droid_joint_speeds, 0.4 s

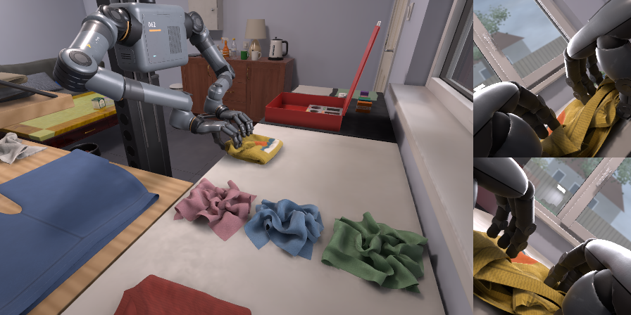R joints 40 63 -80 121 147 58 -74, 522 -118 792, 60 13 -79, 77 18 61, 38, tips 17 20 124, 26 74 125, 6 75 125, -15 75 121. L joints 17 35 -59 114 137 50 -99, 505 -27 793, 63 -21 -74, -72 20 -67, 39, tips 17 -19 124, 26 -74 125, 6 -76 125, -15 -73 121. Torso joints 639. Base. Camera 981 -844 1199, -46 75 -47, 85 52 0

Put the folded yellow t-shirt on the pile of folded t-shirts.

[-0.01, -0.03, 0.00, -0.04, -0.02, -0.01, 0.01, 1.00, 0.009, 0.085, -0.029, -0.004, -0.050, -0.014, 0.000, -0.030, -0.006, 0.000, -0.012, 0.000, 0.01, 0.00, 0.00, -0.03, -0.01, -0.02, 0.02, 0.73, -0.002, -0.001, 0.003, 0.000, 0.011, 0.001, 0.000, 0.017, 0.000, 0.001, 0.011, 0.000, 0.000, 0.000, 0.000, 0.000]
